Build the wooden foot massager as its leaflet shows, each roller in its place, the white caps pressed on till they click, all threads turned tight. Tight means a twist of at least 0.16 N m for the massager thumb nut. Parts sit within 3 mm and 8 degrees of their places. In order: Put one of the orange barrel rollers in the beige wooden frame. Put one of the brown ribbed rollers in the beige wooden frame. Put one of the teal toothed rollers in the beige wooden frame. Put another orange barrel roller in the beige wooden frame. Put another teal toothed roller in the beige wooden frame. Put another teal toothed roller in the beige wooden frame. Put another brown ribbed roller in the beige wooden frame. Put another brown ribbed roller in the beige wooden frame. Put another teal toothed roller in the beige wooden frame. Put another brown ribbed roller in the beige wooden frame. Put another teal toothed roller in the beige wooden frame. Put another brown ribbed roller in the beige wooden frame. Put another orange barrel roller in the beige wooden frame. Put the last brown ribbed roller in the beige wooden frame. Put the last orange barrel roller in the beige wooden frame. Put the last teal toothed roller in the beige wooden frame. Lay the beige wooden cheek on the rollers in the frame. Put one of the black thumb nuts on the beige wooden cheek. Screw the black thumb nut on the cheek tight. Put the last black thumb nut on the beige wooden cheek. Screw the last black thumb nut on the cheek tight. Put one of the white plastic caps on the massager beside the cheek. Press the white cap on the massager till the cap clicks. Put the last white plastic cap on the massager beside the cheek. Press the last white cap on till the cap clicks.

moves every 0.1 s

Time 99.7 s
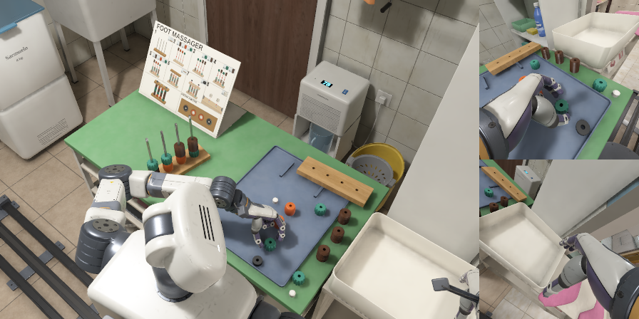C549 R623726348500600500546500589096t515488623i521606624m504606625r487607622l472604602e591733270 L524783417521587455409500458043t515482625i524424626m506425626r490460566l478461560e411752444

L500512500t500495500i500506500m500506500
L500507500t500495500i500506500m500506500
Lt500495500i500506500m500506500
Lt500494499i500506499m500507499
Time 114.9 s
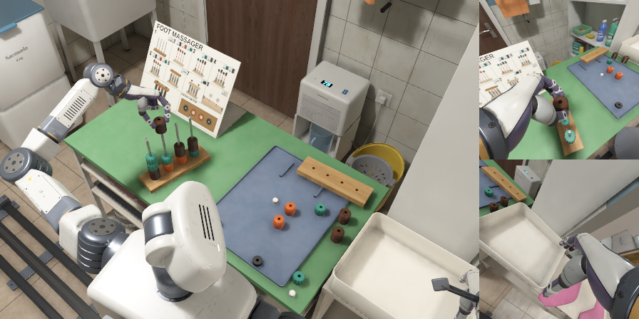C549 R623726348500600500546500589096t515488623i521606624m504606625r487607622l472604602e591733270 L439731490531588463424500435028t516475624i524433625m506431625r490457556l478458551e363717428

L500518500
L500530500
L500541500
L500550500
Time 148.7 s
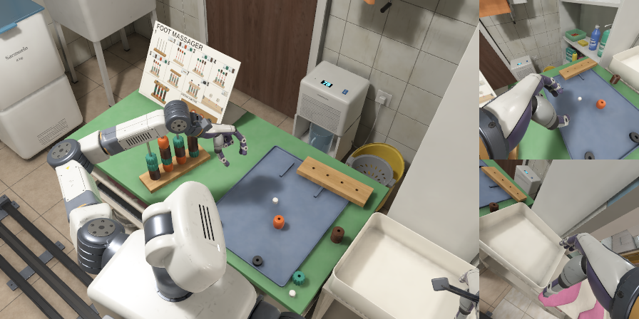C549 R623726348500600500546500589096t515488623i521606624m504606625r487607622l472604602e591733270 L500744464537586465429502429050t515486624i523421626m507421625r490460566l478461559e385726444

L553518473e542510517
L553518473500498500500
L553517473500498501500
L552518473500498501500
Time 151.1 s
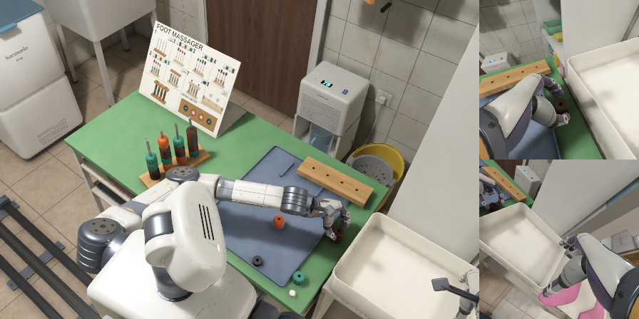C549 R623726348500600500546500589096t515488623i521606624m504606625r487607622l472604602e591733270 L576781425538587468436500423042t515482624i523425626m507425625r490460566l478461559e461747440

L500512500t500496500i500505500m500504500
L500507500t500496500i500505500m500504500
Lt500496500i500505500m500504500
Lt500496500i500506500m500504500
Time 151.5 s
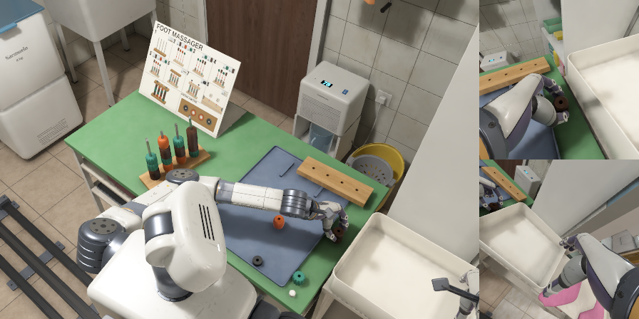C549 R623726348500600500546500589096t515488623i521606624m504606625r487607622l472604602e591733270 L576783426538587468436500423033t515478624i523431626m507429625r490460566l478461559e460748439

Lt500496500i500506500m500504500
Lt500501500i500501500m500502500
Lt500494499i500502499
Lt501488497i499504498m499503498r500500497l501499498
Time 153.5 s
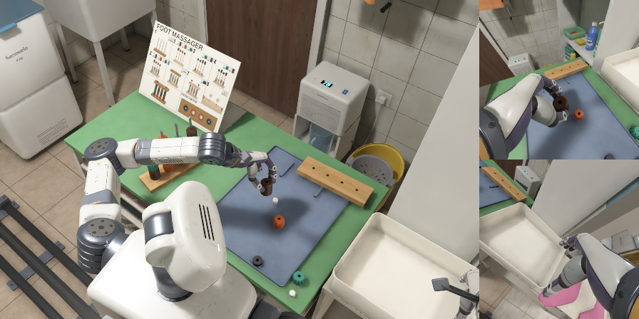C549 R623726348500600500546500589096t515488623i521606624m504606625r487607622l472604602e591733270 L518749447539587469436501423028t515475624i523433625m506431625r490457556l478458551e406731451

L445479522
L446481522
L445482522
L445484521
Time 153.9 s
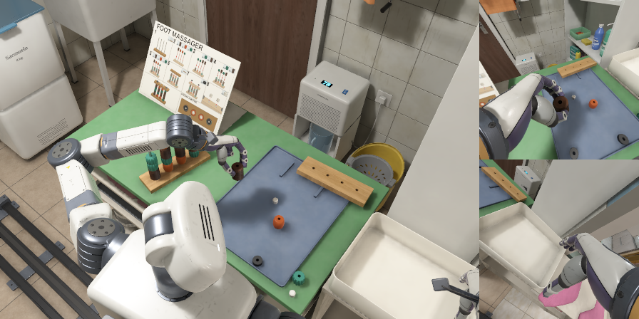C549 R623726348500600500546500589096t515488623i521606624m504606625r487607622l472604602e591733270 L497742455539587468436501423028t515475624i523433625m506431625r490457556l478458551e385725445

L445485521
L445485522
L444485522
L444486522
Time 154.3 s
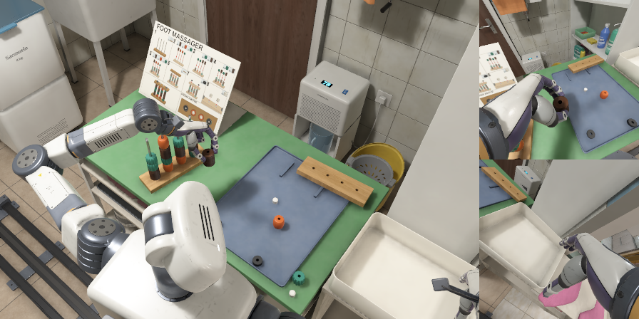C549 R623726348500600500546500589096t515488623i521606624m504606625r487607622l472604602e591733270 L475736463539587468436501423028t515475624i523433625m506431625r490457556l478458551e368719433

L443486522
L444486522
L444486522
L444486522
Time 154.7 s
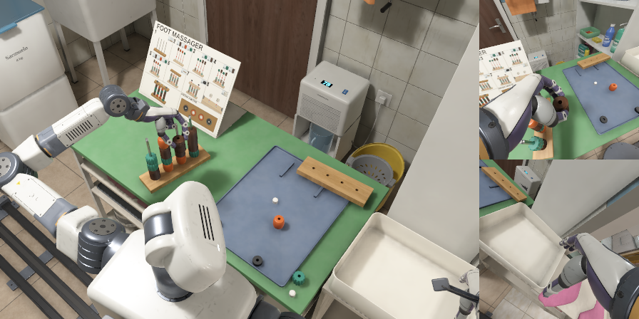C549 R623726348500600500546500589096t515488623i521606624m504606625r487607622l472604602e591733270 L453730472539587468436500423028t515475624i523433625m506431625r490457556l478458551e357713421

L444486522
L446486521
L451489519
L463497514
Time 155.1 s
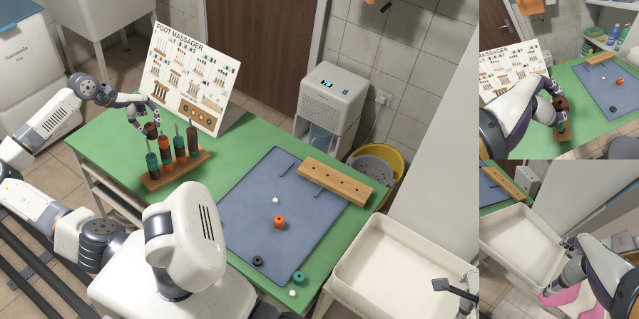C549 R623726348500600500546500589096t515488623i521606624m504606625r487607622l472604602e591733270 L432725479539587468436501423028t515475624i523433625m506431625r490457556l478458551e352709414

L477506509
L489508504
hold
hold
hold
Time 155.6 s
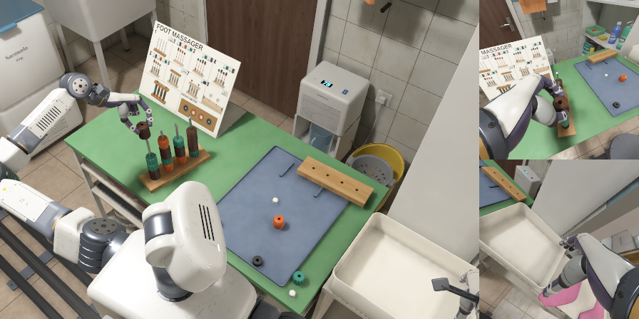C549 R623726348500600500546500589096t515488623i521606624m504606625r487607622l472604602e591733270 L428727481538587468436500423028t515475624i523433625m506431625r490457556l478458551e351708412

L502502500501500501500
L503504499502500502500
L503505499502500502500
L502505499502500502500
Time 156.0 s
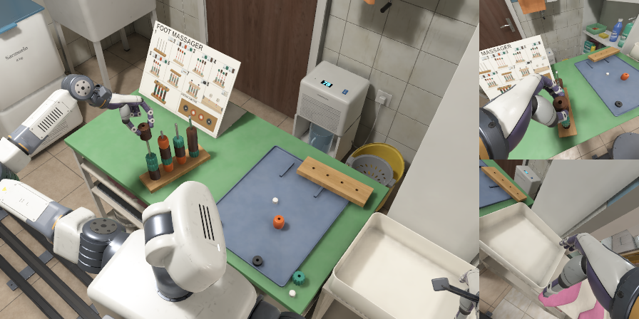C549 R623726348500600500546500589096t515488623i521606624m504606625r487607622l472604602e591733270 L429729481537588470436501423028t515475624i523433625m506431625r490457556l478458551e351708411

L501507499502500502500t500487497
L500510500
L500515500
L500521500
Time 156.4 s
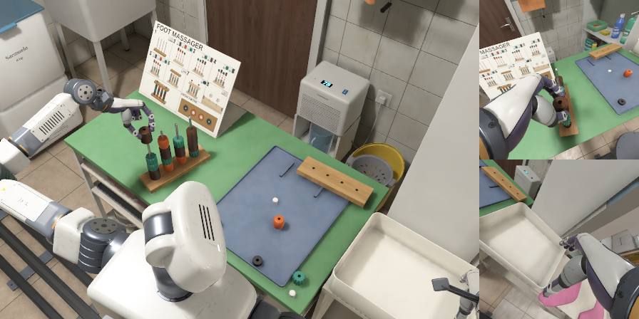C549 R623726348500600500546500589096t515488623i521606624m504606625r487607622l472604602e591733270 L429734481535589471436501423028t514475624i523433625m506431625r490457556l478458551e350707411

L500531500
L500539500
L500538500
L500530500
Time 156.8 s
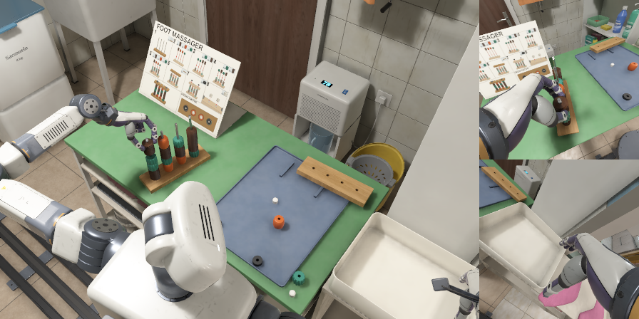C549 R623726348500600500546500589096t515488623i521606624m504606625r487607622l472604602e591733270 L429747481535589471436501423028t514475624i523433625m506431625r490457556l478458551e350706409

L500516500
hold
hold
hold
L500501500t500493499i499504499m500504499
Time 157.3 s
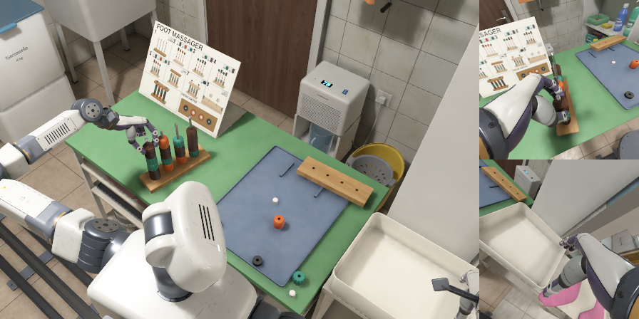C549 R623726348500600500546500589096t515488623i521606624m504606625r487607622l472604602e591733270 L429750481535589471436501423028t514475624i523433625m506431625r490457556l478458551e349706409

Lt499500500i500501500m500501500
Lt500502500i500498500m500498500
L500497500t500504500i500495500m500495500
L499489501t501508500i500488500m500490500r500501502l500501501
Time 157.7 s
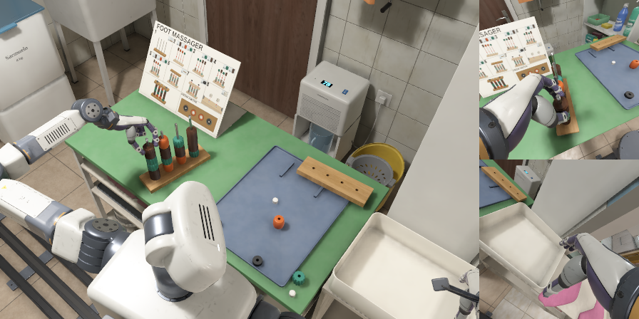C549 R623726348500600500546500589096t515488623i521606624m504606625r487607622l472604602e591733270 L429750481535589471436501423035t514479624i523430625m506428625r490457556l478458551e349706409

L497478503m500492500r500500504l501503503
L495466504i500493500r500501504l500501504
L496459504i500498500m500499500r500503504l500501503
L509464498500498499500r500503504l500499504
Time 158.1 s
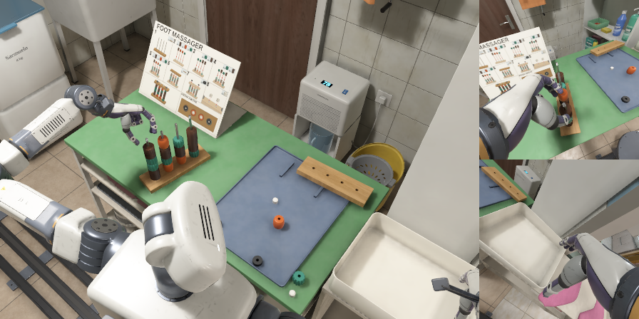C549 R623726348500600500546500589096t515488623i521606624m504606625r487607622l472604602e591733270 L428737482535589472436501423049t515485624i523421625m506421625r490459561l478460555e350707410

L525476490499496499500r500500503l501501505
L541492482499494500500r500499504
L549504478499493500500r500500502
L553512476500493499500r500500502
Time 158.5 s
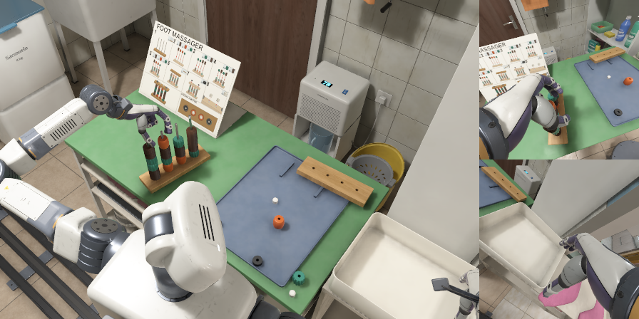C549 R623726348500600500546500589096t515488623i521606624m504606625r487607622l472604602e591733270 L443734475538589474443500418050t515486624i523421625m506421625r490459565l479461559e351708413

L553515475500493499500r500501501
L551517476500493499500
L552519475499492499500e517515525
L551521476499492499500e522515528
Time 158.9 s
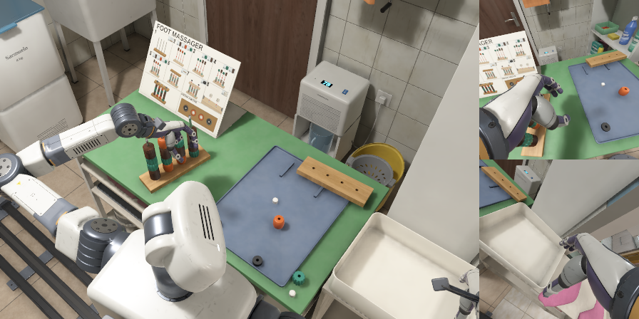C549 R623726348500600500546500589096t515488623i521606624m504606625r487607622l472604602e591733270 L464741466541588477451500413050t515486624i523421625m506421625r490460566l479461559e356714420

L551522476499492499500
L551524476500492499500
L551523477500492499500
L550523477500493499500
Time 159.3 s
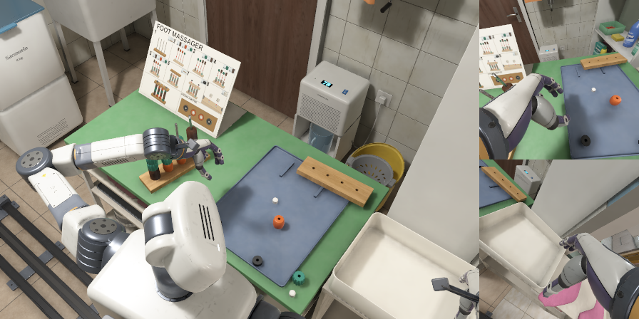C549 R623726348500600500546500589096t515488623i521606624m504606625r487607622l472604602e591733270 L484750457544588481460501408050t515486624i523421625m506421625r490460566l479461559e368722433

L550522477499492499500
L550523476499492500500
L550523476500492500500e561531524
L550523476500493500500e564528519
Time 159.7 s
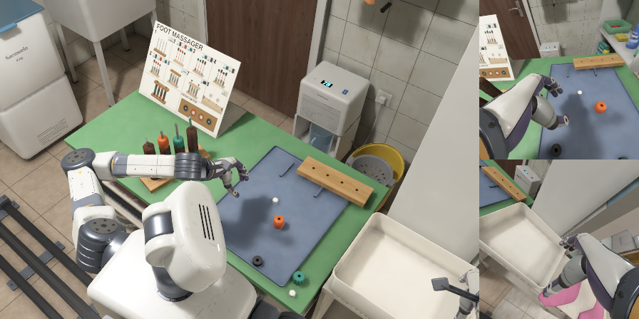C549 R623726348500600500546500589096t515488623i521606624m504606625r487607622l472604602e591733270 L504759448546587485470500405050t515486624i523421625m506421625r490460566l479461559e390735445

L550522477500493499500e565528512
L550522477500492499500e566527507
L549523477500492499500e565525500
L544525478500493500500e557524495
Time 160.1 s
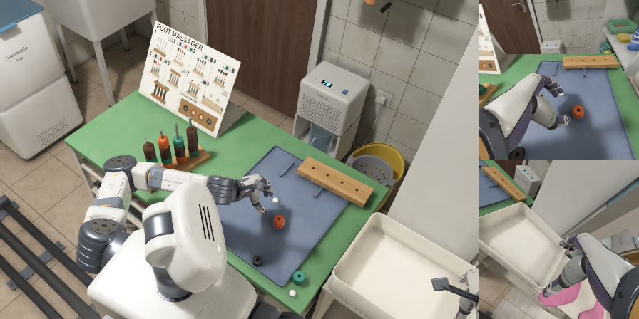C549 R623726348500600500546500589096t515488623i521606624m504606625r487607622l472604602e591733270 L523768440549587490479500402050t515486624i523421625m506421625r490460566l479461559e416745448

L537528482500495500500e545522491
L523529489500497500500e525518491
L510525495e508513493
L502516499e500507496
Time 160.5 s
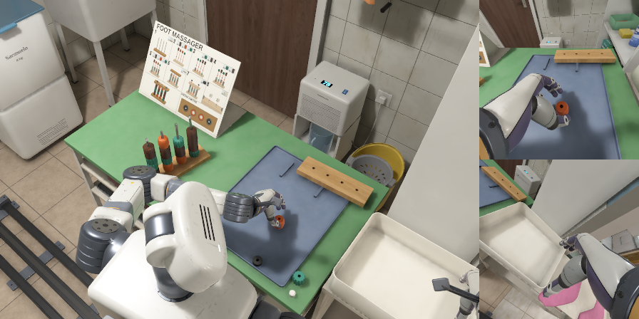C549 R623726348500600500546500589096t515488623i521606624m504606625r487607622l472604602e591733270 L532778436549587491483500401050t515486624i523421625m506421625r490460566l479461559e428753445

L500507500
L500501500
hold
hold
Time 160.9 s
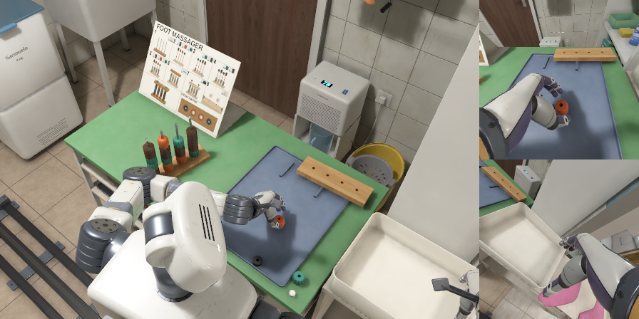C549 R623726348500600500546500589096t515488623i521606624m504606625r487607622l472604602e591733270 L532779436549587491483500401050t515486624i523421625m506421625r490460566l479461559e427753445

L500507501t500495500i500505500m500505500
L500514501
L500517500t500495500i500505500
L500512499t500496500i500505500m500505500
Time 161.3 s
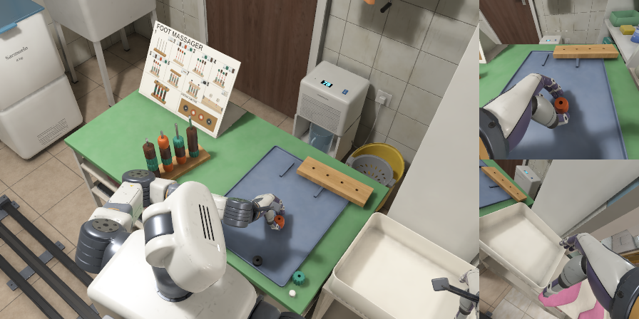C549 R623726348500600500546500589096t515488623i521606624m504606625r487607622l472604602e591733270 L532784436549587491483500401040t515481624i523426625m506426625r490460566l479461559e426755444

L500506500t500496500i500505500
L500503500t500496500i500505500m500504500
L500501500500499500500t500496500i500505500m500505500
Lt500496500i500505500
